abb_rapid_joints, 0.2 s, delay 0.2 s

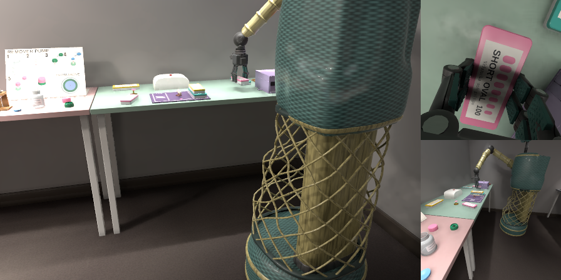R joints 123 13 33 99 -53 -44 57, 754 -57 867, 0 0 -100, -7 -100 0, 57. Torso joints 629. Base. Camera -977 944 1233, 85 -39 -36, -42 -91 -1
MoveAbsJ [122.6,12.8,32.8,98.8,-53.1,-44.2,56.8], vmax, fine, tool0;
g_MoveTo 57.4;
Set_torso [629.4];
Set_base [0.0,0.0,0.0];

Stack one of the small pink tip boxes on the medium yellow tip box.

MoveAbsJ [122.7,12.5,33.0,98.7,-52.9,-44.5,56.9], vmax, fine, tool0;
g_MoveTo 53.7;
